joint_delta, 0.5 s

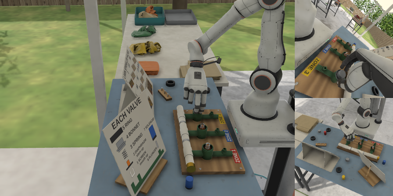R joints 32 0 139 15 77 -165, 346 -46 943, 5 0 -100, 5 100 1, 41, tips 22 36 177, 34 97 178, 9 98 178, -14 58 90, -31 57 81. Torso joints 541. Base. Camera 561 1189 1723, 2 -86 -51, -100 -2 -1

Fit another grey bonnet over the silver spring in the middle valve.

R500486495489518506503t500498500i500502500m500501500r500499503l501499503
